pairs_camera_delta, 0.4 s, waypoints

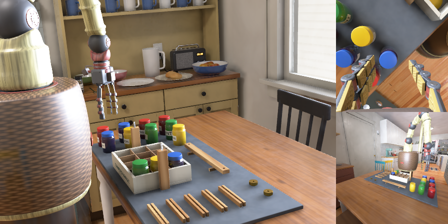R -245 0 1661, 7 96 25, -38 26 -89, 66. Camera 608, -7 -96 -26

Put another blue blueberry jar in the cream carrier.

position x=-7 y=+53 z=+31 rotation rx=+0.5 ry=-0.1 rz=+0.4
